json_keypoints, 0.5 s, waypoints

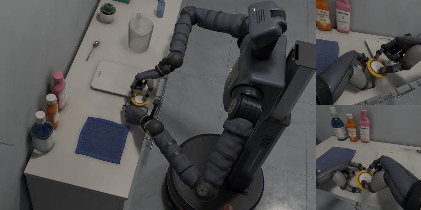R 484 76 66, 5 58 -81, 100 -6 2, 19, tips 19 24 124, 16 73 125, 7 43 71, -10 41 62, -21 40 57. L 484 103 23, 0 -80 -60, -100 1 -1, 51, tips 14 -11 124, 24 -80 125, 6 -75 126, -10 -43 56, -22 -42 51. Camera 345 1295 1632, 3 -61 -79, -97 -20 12
{"right": {"points": [477.7, 7.1, 163.3, 464.4, 77.6, 65.3, 502.8, 75.3, 65.9], "thumb": [18.8, 24.4, 124.0], "index": [16.0, 72.7, 124.8], "middle": [6.6, 43.2, 70.5], "ring": [-9.8, 40.7, 62.4], "little": [-21.3, 39.7, 56.6]}, "left": {"points": [483.6, 198.5, 95.2, 448.0, 103.0, 22.4, 519.4, 102.6, 23.1], "thumb": [14.3, -10.7, 124.3], "index": [23.5, -79.6, 125.1], "middle": [5.9, -74.5, 125.5], "ring": [-9.9, -42.8, 55.8], "little": [-22.0, -41.7, 51.2]}}

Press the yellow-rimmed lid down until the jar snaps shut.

{"right": {"points": [480.1, 7.0, 195.9, 442.3, 78.0, 97.6, 525.6, 73.5, 97.7], "thumb": [15.0, -9.7, 124.1], "index": [15.0, 101.9, 125.0], "middle": [6.6, 43.2, 73.6], "ring": [-9.8, 40.6, 65.3], "little": [-21.0, 39.7, 59.0]}, "left": {"points": [484.4, 208.6, 100.1, 431.0, 113.2, 27.3, 538.1, 112.5, 28.3], "thumb": [14.8, 7.8, 123.8], "index": [23.6, -99.6, 125.6], "middle": [5.9, -99.9, 125.4], "ring": [-9.9, -40.1, 60.6], "little": [-22.1, -41.1, 54.3]}}
